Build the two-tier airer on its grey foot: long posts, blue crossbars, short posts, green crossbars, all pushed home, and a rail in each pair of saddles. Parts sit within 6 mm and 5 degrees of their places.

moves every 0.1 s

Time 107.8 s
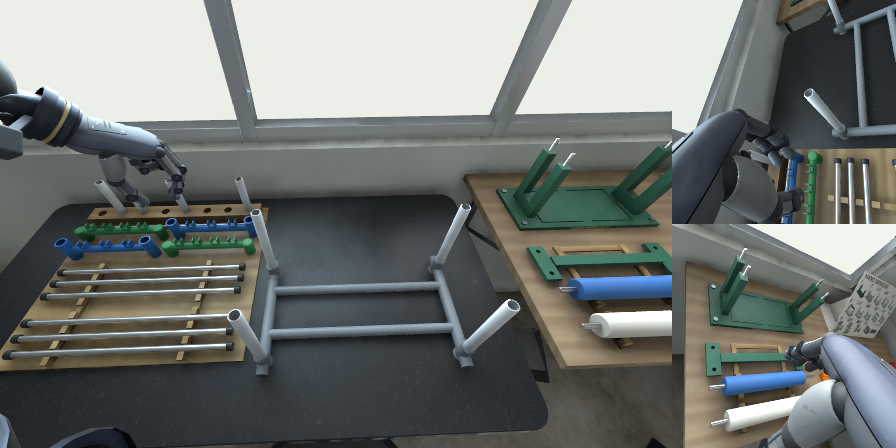C548 R618568302500600500556500583096t515488623i521606624m504606625r487607622l472604602e639552216 L424582336496600497420495441030t515476624i523431625m506431625r490460566l479461559e366558262 E506549

L449527528501479499500
L447526524501480499500
L445526520501480500500
L444526516502480500500
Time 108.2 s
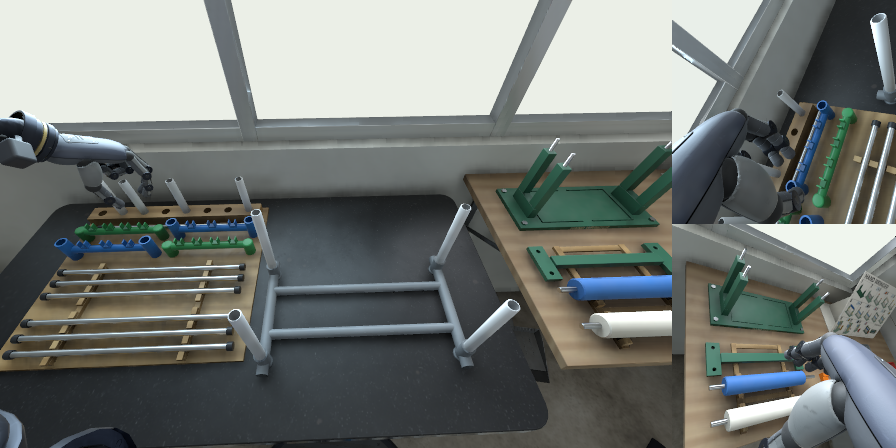C548 R618568302500600500556500583096t515488623i521606624m504606625r487607622l472604602e639552216 L401593347498600497442496419030t515476624i523431625m506431625r490460566l479461559e364555255 E506549

L443526512502480500500
L444527509501479500500
L445529508501479500500
L448533508501480500500
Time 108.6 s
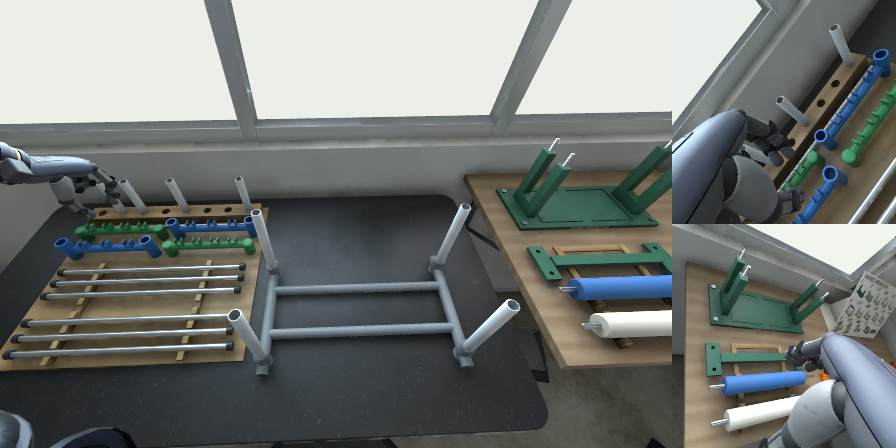C548 R618568302500600500556500583096t515488623i521606624m504606625r487607622l472604602e639552216 L376605351500600498470498405030t515476624i523431625m506431625r490460566l479461559e364552251 E506549

L454537507501481500500
L465540505501483500500
L475539503501485501500
L486536502501488501500
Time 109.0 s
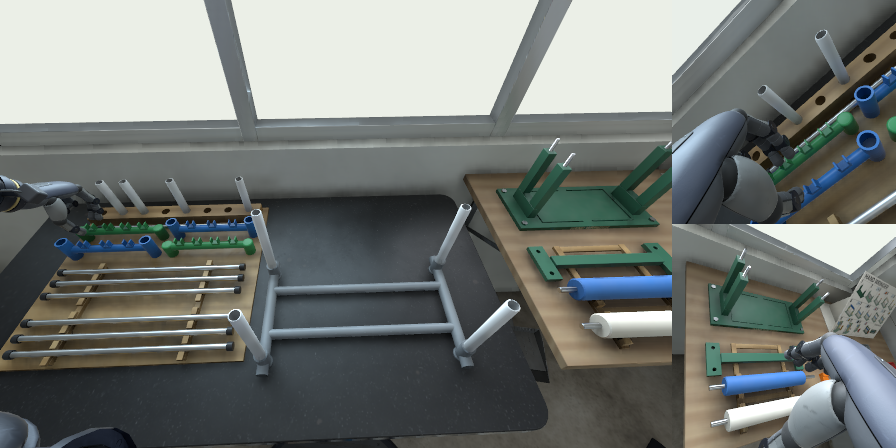C548 R618568302500600500556500583096t515488623i521606624m504606625r487607622l472604602e639552216 L360621353500600499495499400030t515476624i523431625m506431625r490460566l479461559e364555253 E506549

L495531501501491500500
L499524501501495500500
L500516500
L500509499
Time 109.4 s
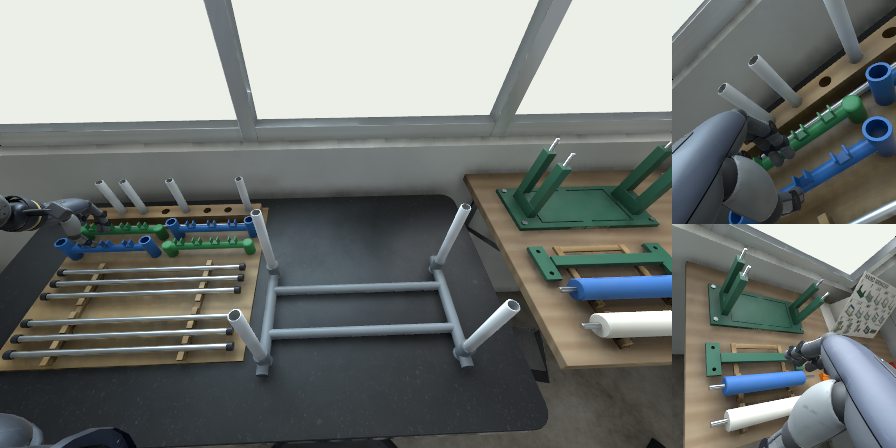C548 R618568302500600500556500583096t515488623i521606624m504606625r487607622l472604602e639552216 L358632354500600500504500400030t515476624i523431625m506431625r490460566l479461559e364558254 E506549

hold
hold
hold
hold
L501506501t500498500i500502500m500502500
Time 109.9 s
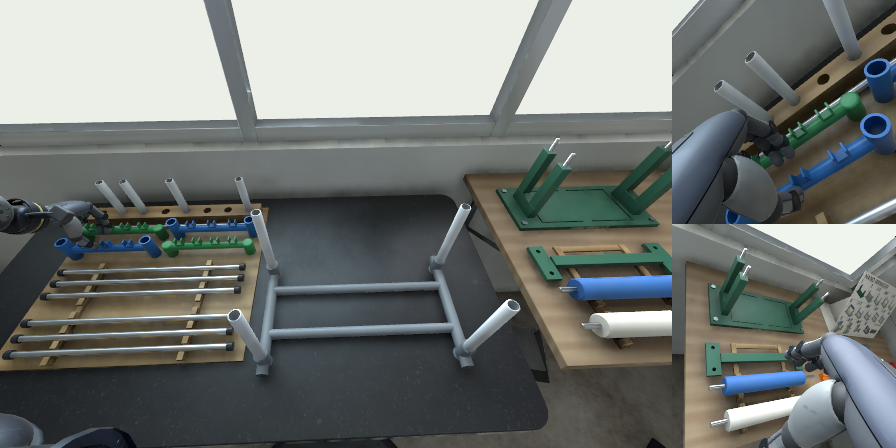C548 R618568302500600500556500583096t515488623i521606624m504606625r487607622l472604602e639552216 L358633354500600500504500400030t515476624i523431625m506431625r490460566l479461559e364558255 E506549

L501513501t500496500i500501500r500500499
L501517501t500498500i500502500r500499500
L500516500t500497500m500501500
L500514499t500501500
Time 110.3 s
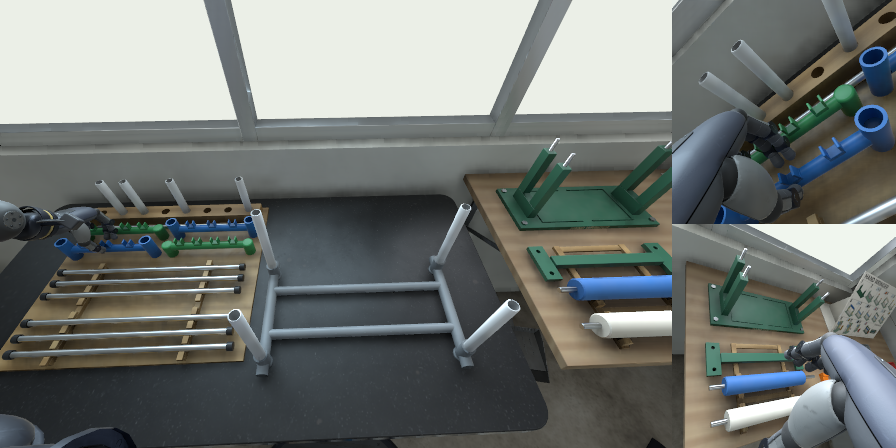C548 R618568302500600500556500583096t515488623i521606624m504606625r487607622l472604602e639552216 L358639354500600500504500400025t515473624i523433625m506433625r490459566l479461559e365561256 E506549

L500511500
L500507500r500501500
L500504500
L500502500
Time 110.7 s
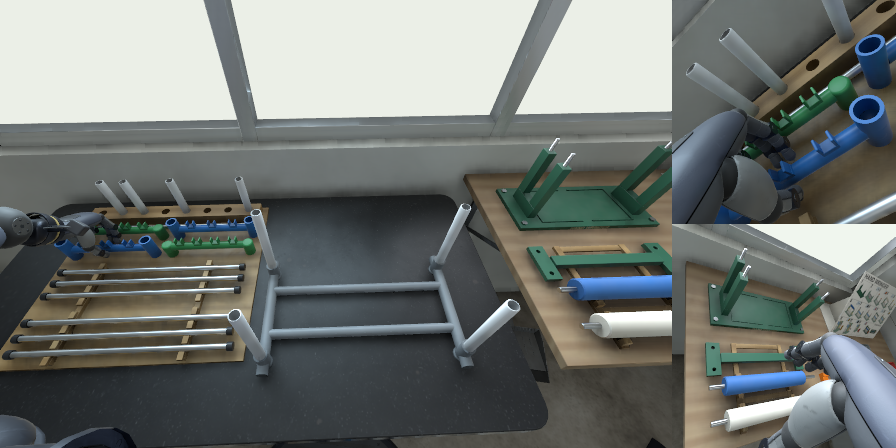C548 R618568302500600500556500583096t515488623i521606624m504606625r487607622l472604602e639552216 L358643354500600500504500400026t515474624i523433625m506433625r490460566l479461559e365563257 E506549

Lm500499500
hold
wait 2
Lt500495500i500504500m500504500
hold
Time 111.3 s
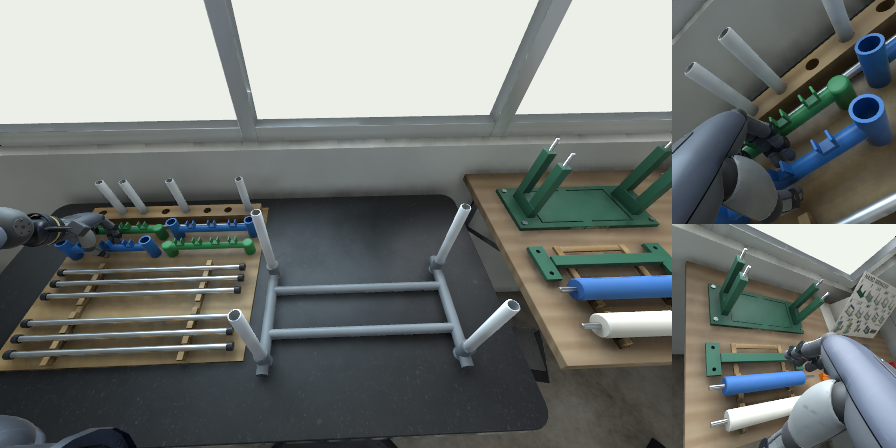C548 R618568302500600500556500583096t515488623i521606624m504606625r487607622l472604602e639552216 L358643354500600500504500400025t515473624i523434625m506433625r490460566l479461559e365563257 E506549

Li500504500m500504500
Lt500496500i500504500m500504500
Lt500496500i500504500m500504500
Lt500501500i500499500m500505500
Lt500495498i500502499m500501499
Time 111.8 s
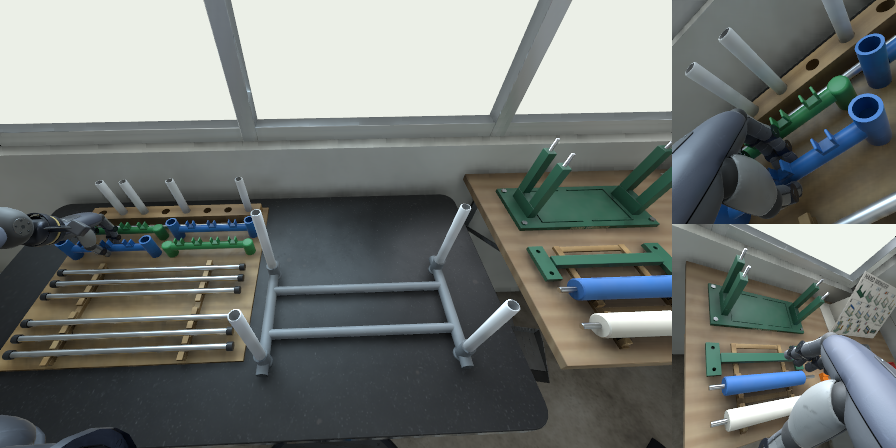C548 R618568302500600500556500583096t515488623i521606624m504606625r487607622l472604602e639552216 L358643354500600500504500400017t515470625i524438625m506439626r490460566l479461559e365563257 E506549

Lt501489496i499504498m500503498r500500498l500499498
Lt502483495i499507498m500504497r500500497l501500497
Lt501486496m500506497l501499497
L500498500r500500497l501499498
